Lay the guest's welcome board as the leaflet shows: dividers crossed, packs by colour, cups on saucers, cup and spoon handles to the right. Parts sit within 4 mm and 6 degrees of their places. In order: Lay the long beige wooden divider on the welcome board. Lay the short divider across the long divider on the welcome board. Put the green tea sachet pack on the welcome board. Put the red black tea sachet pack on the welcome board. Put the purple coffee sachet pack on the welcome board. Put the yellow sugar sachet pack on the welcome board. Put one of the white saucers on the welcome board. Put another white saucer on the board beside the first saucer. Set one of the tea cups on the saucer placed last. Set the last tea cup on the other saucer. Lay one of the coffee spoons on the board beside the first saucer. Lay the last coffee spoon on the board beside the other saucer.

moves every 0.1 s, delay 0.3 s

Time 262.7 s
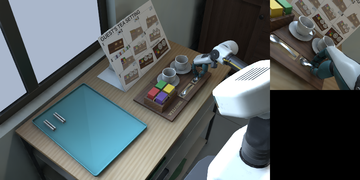C547 R572759520500600500415499552003t515537624i524555626m506554626r490541559l478540554e628706436

Rt500502500i500499500m500499500
Rt500499500i500501500m500501500
Rt500497500i500504500m500504500
Rt500495500i500505500m500505500
Rt500488500i500511500m500513499r500500502l500500502
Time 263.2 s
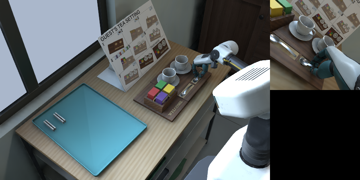C547 R572759520500600500415499553004t515536625i524556626m506555626r490541559l478540554e628706436

Rt500487500i500511500m500514499r500498503l500500503
Rt500486500i500511500m500513499r500498504
Rt500494500i500507500m500504500r500498503
Rt501500500m500498500r500500502l500500502
Rt500504500i500499500r500501503l501499503
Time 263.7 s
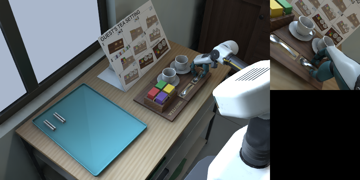C547 R572759520500600500415499553029t515524624i523566625m506570625r490540562l478540556e628706436

Rt500502500i500501500m500501500
Rt500506499i500498500m500500499r500501500l501499500
Rt501507499i500498500r500500497l500500497
Rm500498500
Rr500500497
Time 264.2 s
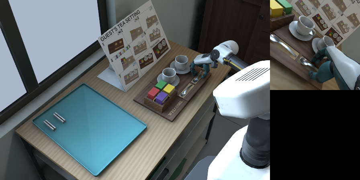C547 R572759519500600500415500553030t515524624i523569625m506569625r490540566l479539559e628706436

R500497498t500502500r500500497l500501498
R500487498i500498500m500499500l501501498
R500476498t500502500m500499500r500501498l500501498
R500465499i500498500m500498500
R500462498t499496501i500501500m500499501r500500504l500500503
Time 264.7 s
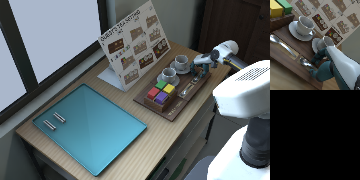C547 R572759519500600500415500553021t516531623i523567625m506568625r490540561l478540556e628706436

R500459498
R500461498
R501465499r500500502l500500502
R500471498r500500502
R500482498l500499501
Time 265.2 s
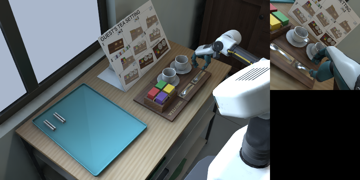C547 R572741520500600501415499553023t515528624i523566625m506566626r491540564l479540557e634693438

R500491498l500499501
hold
hold
R504489503
R508479508
R512468514
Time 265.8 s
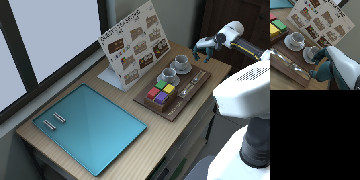C547 R572734520500600500415500553024t515528624i523567625m506566626r491540566l478539559e635688439

R514465515
R512469513
R509477509
R504488503
R502494500500500499500
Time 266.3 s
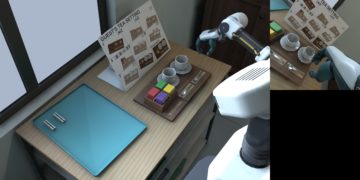C547 R576724525499600500415499553024t515528624i523567625m506566626r491540566l478539559e631689442

hold
hold
hold
hold
hold
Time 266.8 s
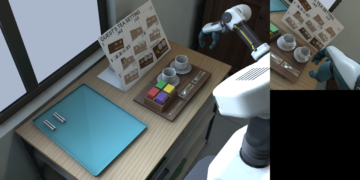C547 R578719528500600500415500552024t515528624i523567625m506566626r491540566l478539559e626690444

hold
R501498497
hold
hold
hold
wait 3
